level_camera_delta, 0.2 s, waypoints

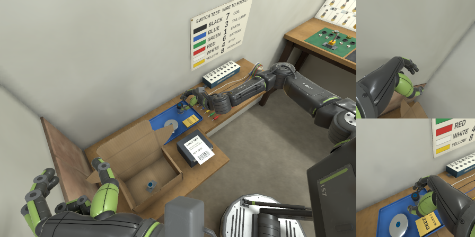R -20 650 564, -77 64 4, 5 0 100, 49, tips 15 15 124, 24 79 125, 6 79 125, -10 40 66, -22 39 59. L -169 246 88, -49 26 83, 87 24 44, 46, tips 15 -16 124, 24 -77 125, 6 -77 125, -10 -40 66, -21 -39 60. Base. Camera 758, -6 81 59, 100 7 0

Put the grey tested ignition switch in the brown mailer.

R498502519500506500501t500500500i500500500m501500500r500500500l500500500 L500500500500500500500t500500500i500500500m500500500r500500500l500500499 B500500500
